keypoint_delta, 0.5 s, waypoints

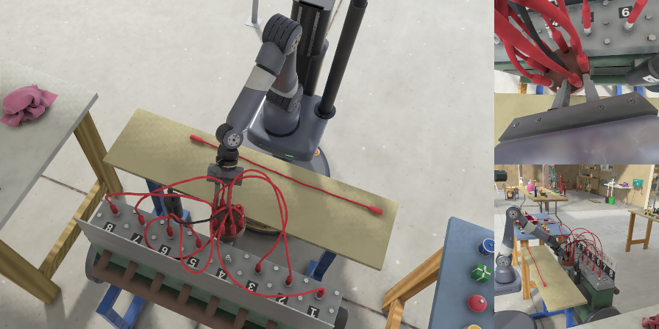R -26 1322 618, -8 77 -63, -99 0 13, 27. Base. Camera 1419, 4 87 50, 100 -4 0

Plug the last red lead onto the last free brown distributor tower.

R502482517500501501500501501 B500500500
